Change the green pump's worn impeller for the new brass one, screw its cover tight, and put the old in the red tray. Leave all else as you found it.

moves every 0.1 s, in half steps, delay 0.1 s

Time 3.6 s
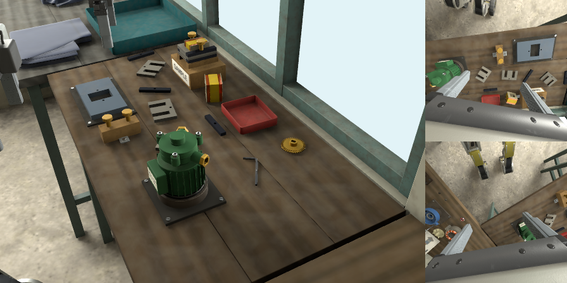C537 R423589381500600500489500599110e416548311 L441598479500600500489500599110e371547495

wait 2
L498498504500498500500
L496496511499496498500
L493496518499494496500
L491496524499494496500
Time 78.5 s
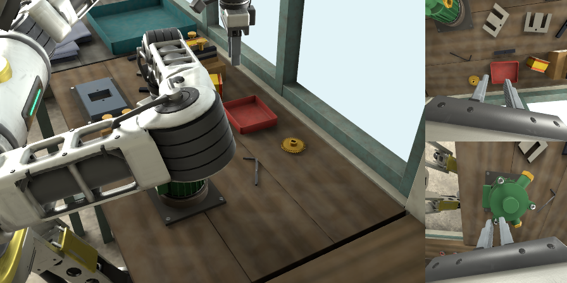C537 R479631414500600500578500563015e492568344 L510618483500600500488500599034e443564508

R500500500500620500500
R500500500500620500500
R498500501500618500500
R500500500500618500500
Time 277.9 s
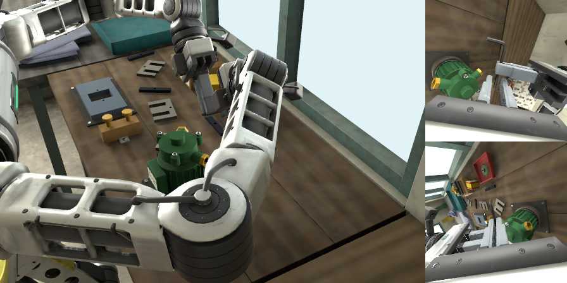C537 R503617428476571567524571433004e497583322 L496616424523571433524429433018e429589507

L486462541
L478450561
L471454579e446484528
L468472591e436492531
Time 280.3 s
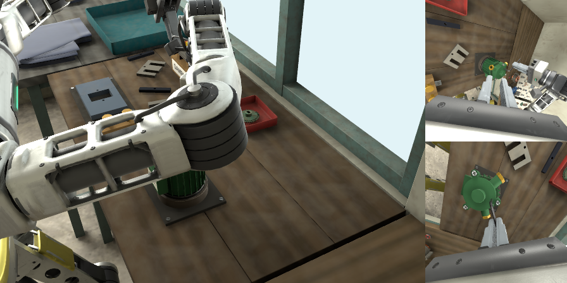C537 R495624425500600500548500588004e496572353 L479603473523571433524429433018e398587519

hold
hold
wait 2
R507500502
R515500504
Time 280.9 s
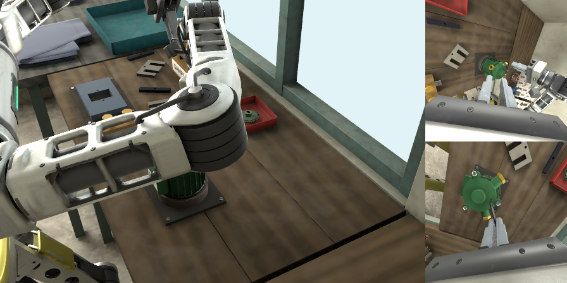C537 R495625425500600500548500588004e496572352 L479603473523571433524429433018e398587519

R518500504
R521500504
R515502504
R507504502
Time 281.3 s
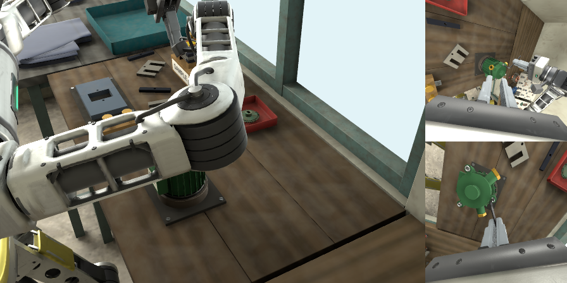C537 R499625426500600500548500588004e496573353 L479603473523571433524429433018e398587519

hold
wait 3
R500502497
R500504497
R500506497500502500500
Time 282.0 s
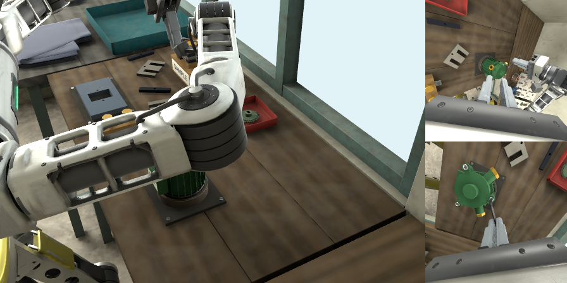C537 R500625426500600500548500588004e496573354 L479603473523571433524429433018e398587519

R498504494500516500500
R496504491499530498500
R493502488499536498500
R493502488499536498500
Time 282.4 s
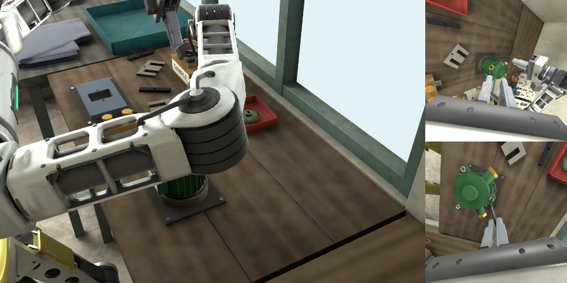C537 R499626425500600500557500582004e497573352 L479603473523571433524429433018e398587519

R492502489498536501500
R490502490498538501500
R488502491499538498500e498486494
R488502491499536498500
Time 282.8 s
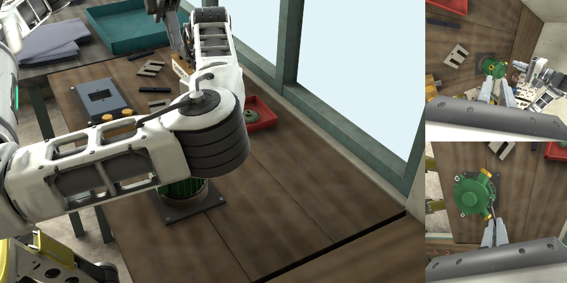C537 R497626422499600500578500563004e497572350 L479603473523571433524429433018e398587519

R487502492500536500500
R488502494498536501500
R486500495498536501500
R486500495499538498500
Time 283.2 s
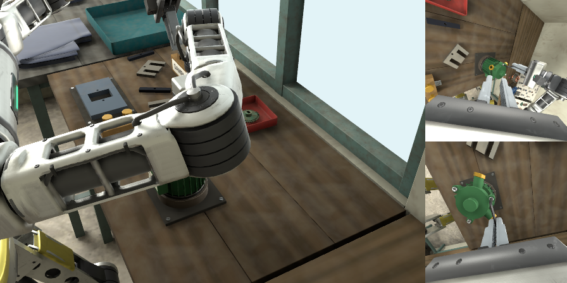C537 R494626420500600500592500539004e497570348 L479603473523571433524429433018e398587519

R485502496500538500500
R486502498500536500500
R486502498500536500500
R486500501500538500500
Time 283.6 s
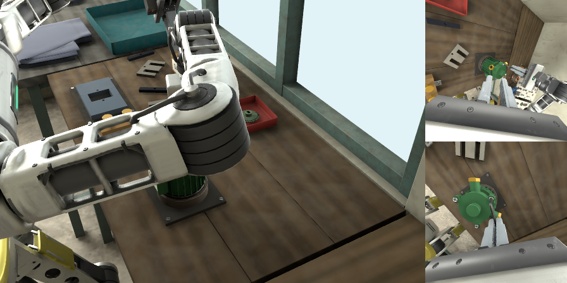C537 R491626420500600500599500512004e496569348 L479603473523571433524429433018e398587519

R481498502500546500500
R478498504500556500500
R478500507501560502500
R477500510501562502500
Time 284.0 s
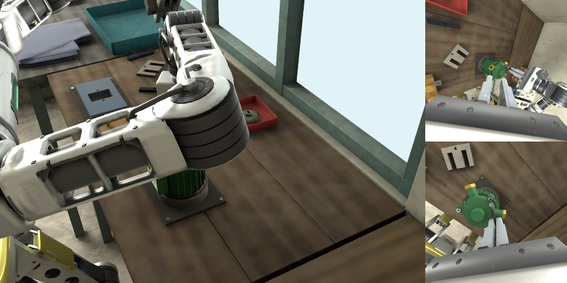C537 R487626420501600500598499478004e496567349 L479603473523571433524429433018e398587519

R478500511501562502500
R479500516501562502500e492482516
R480500517502562499500
R483502518502560499500
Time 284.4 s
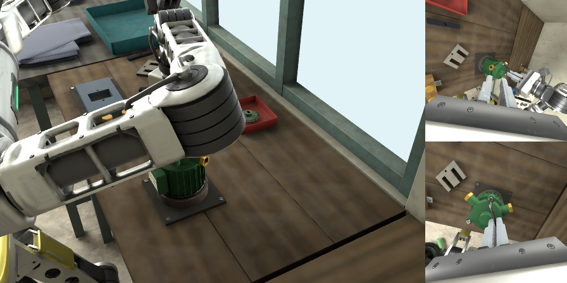C537 R483626422500600499579500438004e494564351 L479603473523571433524429433018e398587519

R490502513503540500500
hold
hold
hold
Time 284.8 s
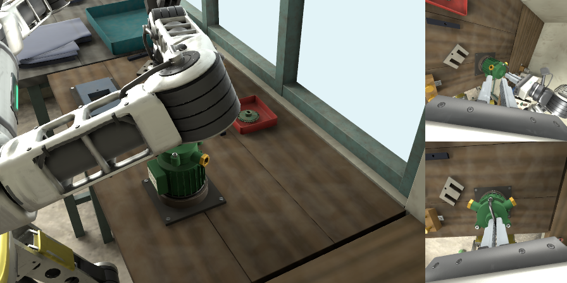C537 R481626424500600500559500419004e493562354 L479603473523571433524429433018e398587519

R496502511501526502500
R490502520501550502500
R491502524500560500500
R492502526502560499500
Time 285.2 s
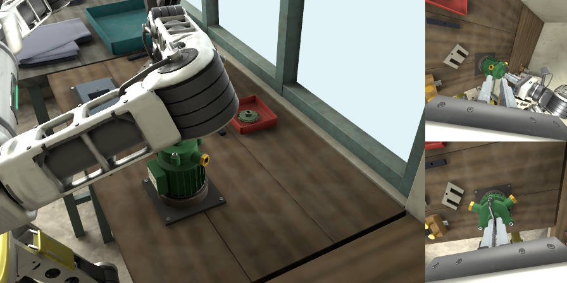C537 R480626425500600499545500411005e493562355 L479603473523571433524429433018e398587519

R495502526502560499500
R496502528503558500500
R498502521504538499500
R501502514504516499500
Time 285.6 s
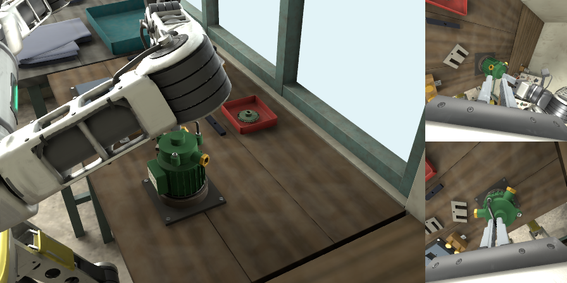C537 R478626429500600498506498400006e491560360 L479603473523571433524429433018e398587519

hold
hold
R501502504503486500500
R500500497503470500500
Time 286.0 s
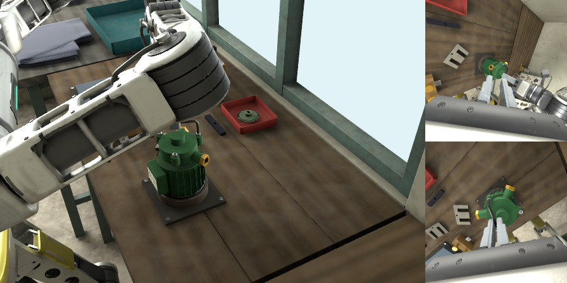C537 R478626430500600499500499400006e491560360 L479603473523571433524429433018e398587519

R502498493503470500500
R503496490502476499500
R502492493500482500500
R502488496500490500500
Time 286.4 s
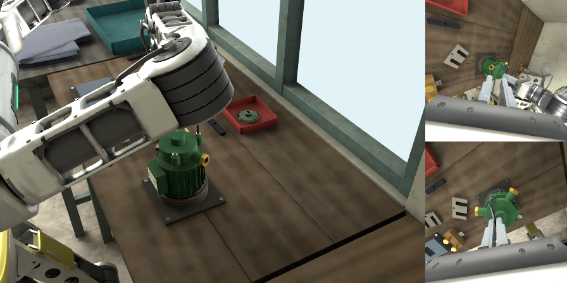C537 R479626429500600500520501402004e492561358 L479603473523571433524429433018e398587519

R502486499500496500500
R500484497500494500500
R504482492500474500500
R508484487500450500500
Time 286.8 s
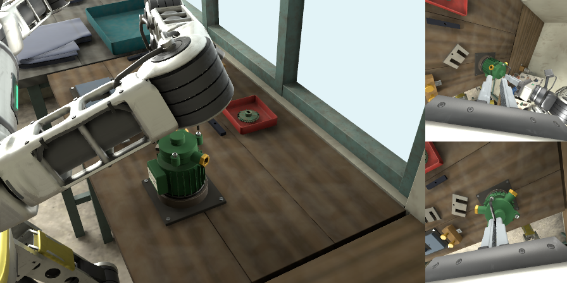C537 R479623428500600500526500403004e492560357 L479603473523571433524429433018e398587519

R510490480499426498500
R511496474500410500500
R514500472500402500500
R514500472500400500500e510514470
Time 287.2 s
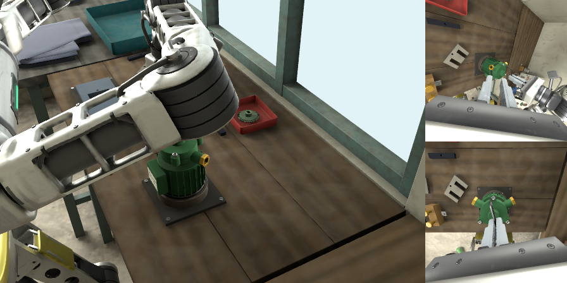C537 R481620424500600500570500429004e493562353 L479603473523571433524429433018e398587519

R514500472500400500500
R514500472500400500500
R514502472500400500500
R512500473500400500500
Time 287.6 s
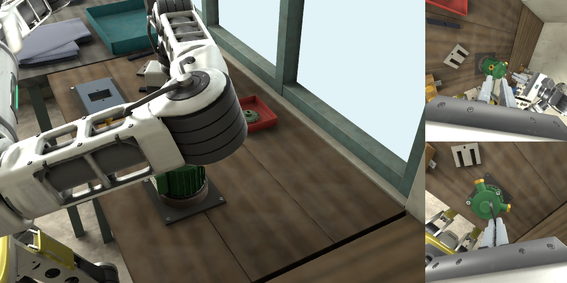C537 R484620418500600500600500495004e496566346 L479603473523571433524429433018e398587519

R512502473500404500500
R512504476500412500500
R510512483499438498500
R504518492500468500500
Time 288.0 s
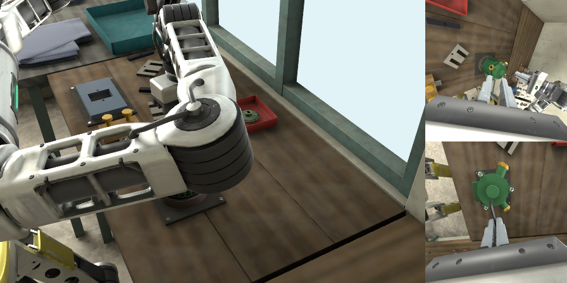C537 R487621412500600500579500561004e497570341 L479603473523571433524429433018e398587519

R500518497500488500500
R500514500
R500508500
hold
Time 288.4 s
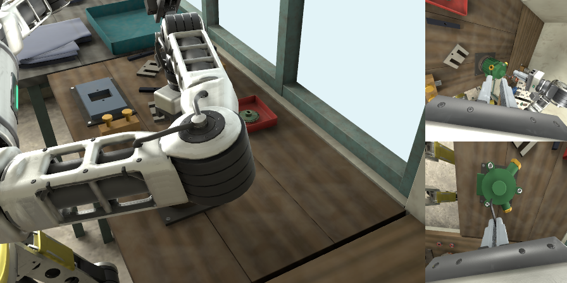C537 R487624411500600500569500573004e498573340 L479603473523571433524429433018e398587519

hold
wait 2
R499498496
R499498488499500498500
R498500481e498492487
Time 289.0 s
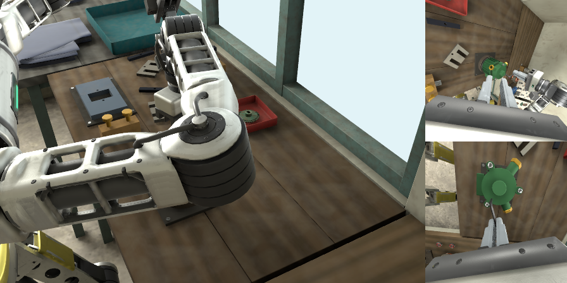C537 R487625411500600500569500572004e498573339 L479603473523571433524429433018e398587519

R497500480497500500500
R499500486
R500502493
hold
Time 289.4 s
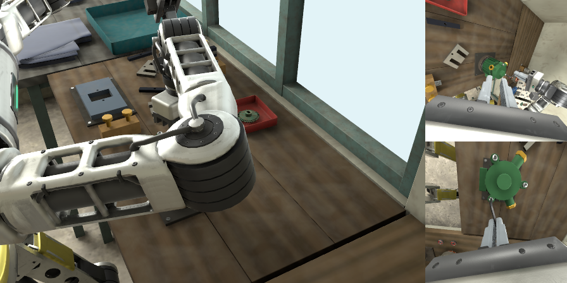C537 R487625407501600499569500572004e497572336 L479603473523571433524429433018e398587519

R500502500
hold
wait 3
R499502498
R499504498
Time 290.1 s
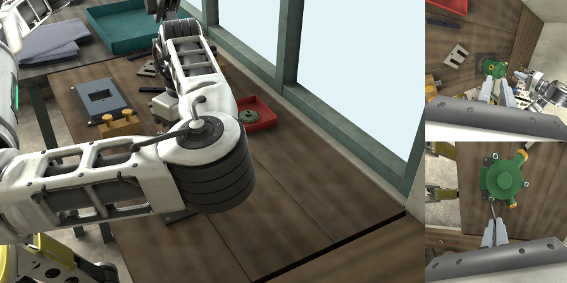C537 R487625407501600499569501572004e497572336 L479603473523571433524429433018e398587519

R499506498500502500500
R496504495499514498500
R493504490499528498500
R490502490500536500500
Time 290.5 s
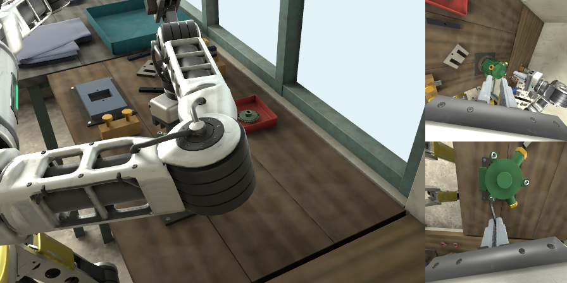C537 R486626406501600499574500567004e497572336 L479603473523571433524429433018e398587519

R488502491500538500500
R488502491499538498500
R487502492497538500500
R487502492498538501500
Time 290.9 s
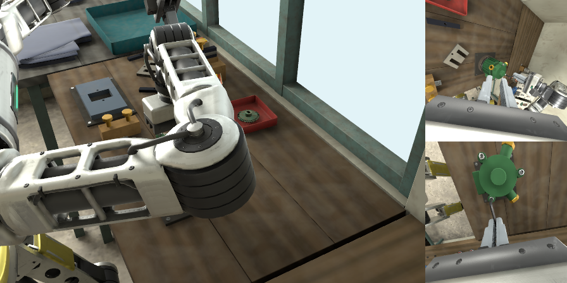C537 R484626404501600499590500544004e497571334 L479603473523571433524429433018e398587519

R486502495498536501500
R486500495500536500500
R486500495500536500500
R486500498500536500500e497488502
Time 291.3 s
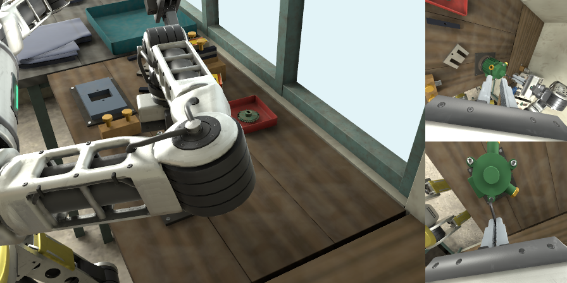C537 R481626403500600499598500518004e497570334 L479603473523571433524429433018e398587519

R486500498498538501500e497486502
R484500499498538501500
R484500499500538500500
R484500502500538500500
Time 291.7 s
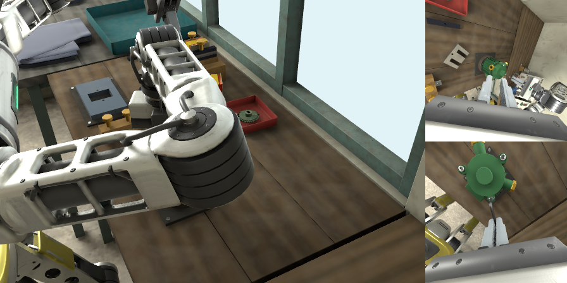C537 R478626403500600498600500490004e496568334 L479603473523571433524429433018e398587519

R484500502500540500500
R482500506501548502500
R479500508501558502500
R478500511501562502500
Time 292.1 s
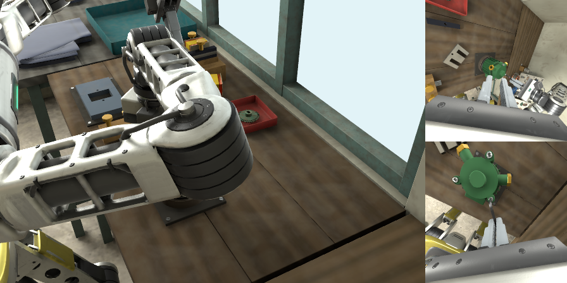C537 R474626404499600498591500459004e496566336 L479603473523571433524429433018e398587519

R478502514501564502500
R480502517501564502500e494482519
R482502519500564500500
R484502522501564502500
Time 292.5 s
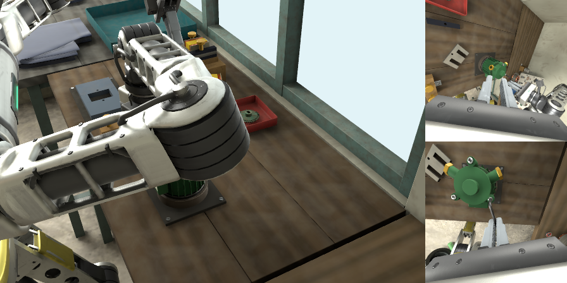C537 R470626407499600499565500424004e495563339 L479603473523571433524429433018e398587519

R487502522501560502500
R492502516501540502500
hold
hold
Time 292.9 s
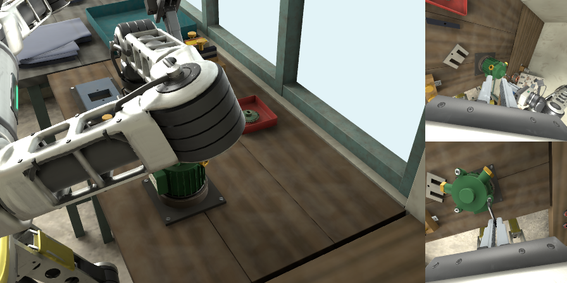C537 R468626409499600498537499407005e494561343 L479603473523571433524429433018e398587519

R498502507503504500500
hold
R496502508503506500500
R495502514503522500500
R493502520503542500500
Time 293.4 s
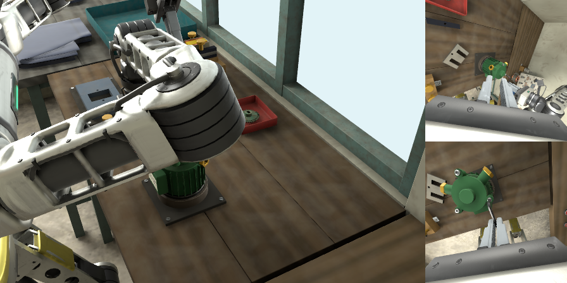C537 R468626410499600499534499406005e494560344 L479603473523571433524429433018e398587519

R494502525503550500500 L500500503
R495502526503548500500
R497502522503532500500
hold
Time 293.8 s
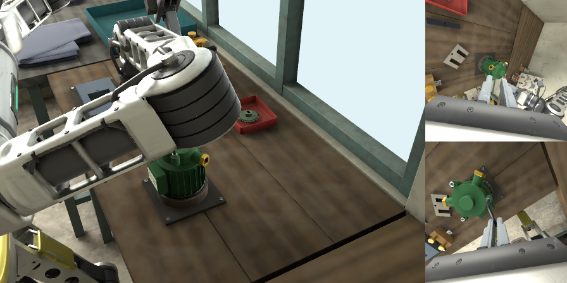C537 R467626412499600498504498400006e493559347 L479603473523571433524429433018e398587519

hold
R498502511506504501500
hold
hold
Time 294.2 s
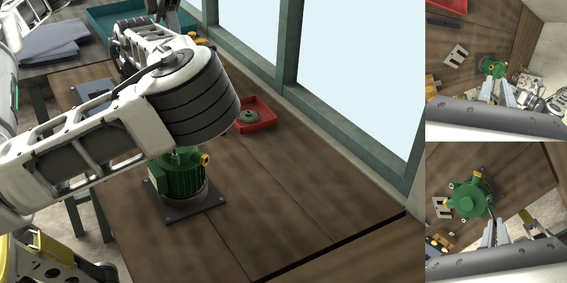C537 R467626413498600499502499400006e493558347 L479603473523571433524429433018e398587519

R501500504503486500500
R500500497503470500500
R501498494503470500500
R501496492503476500500
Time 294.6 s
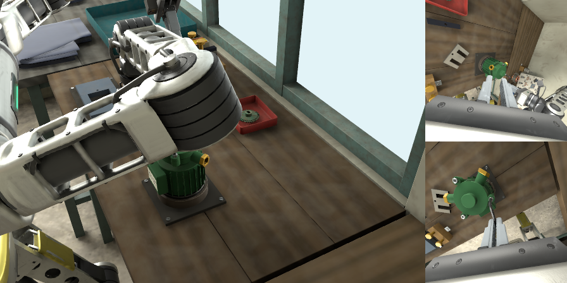C537 R467626412498600500516500401004e493559346 L479603473523571433524429433018e398587519

R502490493500484500500
R502486496500490500500
R502484499
R501482502500494500500
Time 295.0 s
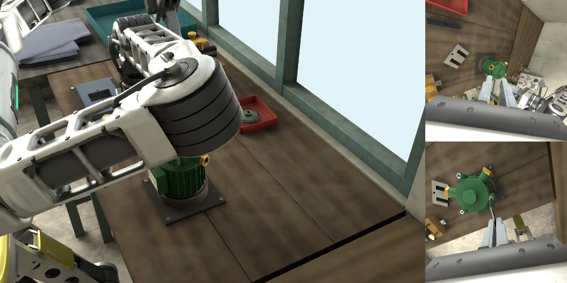C537 R468624411498600500527501404004e494560344 L479603473523571433524429433018e398587519

R506482508500470500500
R511486514500442500500
R514492519502418499500e504512515
R516496525502402499500
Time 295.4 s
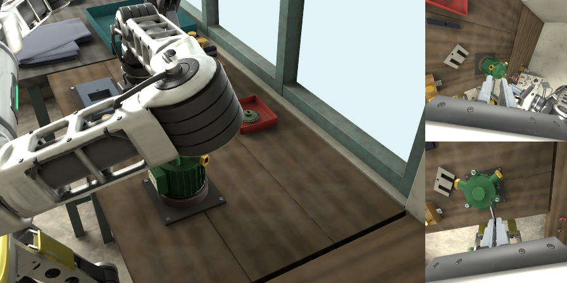C537 R469620413498600500554501416004e494560345 L479603473523571433524429433018e398587519

R519500526502394499500
R519502526502392499500
R519502526502392499500
R518500527502392499500
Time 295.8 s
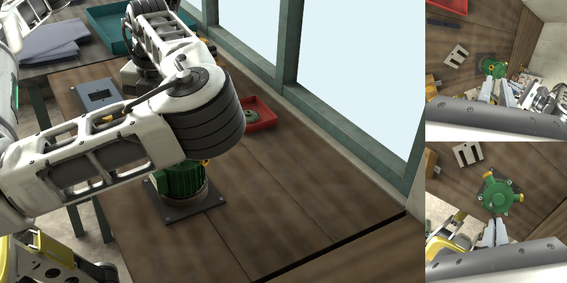C537 R473620419499600499598501479004e495565349 L479603473523571433524429433018e398587519

R518500527502392499500
R519500526502394499500
R519500526500394497500e498510521
R519500526500392497500
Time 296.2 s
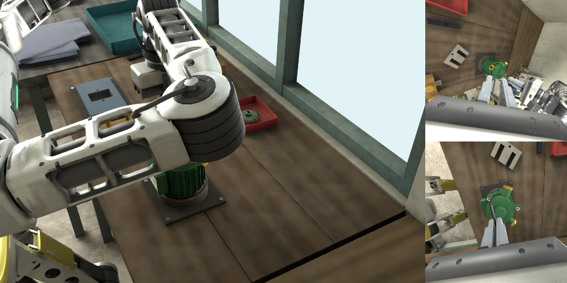C537 R477620424500600500583500556004e496570354 L479603473523571433524429433018e398587519

R519500526499392498500
R518500524499394498500
R516500525499394498500
R515502524499400498500
